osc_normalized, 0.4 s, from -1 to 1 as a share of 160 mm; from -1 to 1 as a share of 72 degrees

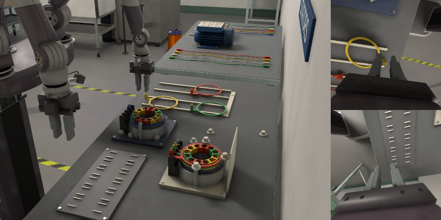R 397 -343 189, 0 0 -100, 100 0 0, 30. L 403 252 77, 0 -1 -100, -100 3 0, 26. Base. Camera 911 -1053 687, -26 85 -46, 96 29 -1

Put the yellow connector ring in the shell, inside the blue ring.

[-0.002, 0.003, 0.002, 0.000, 0.000, 0.000, 0.37, -0.009, 0.204, -0.127, -0.001, 0.000, -0.003, 0.45, 0.000, 0.000, 0.000]
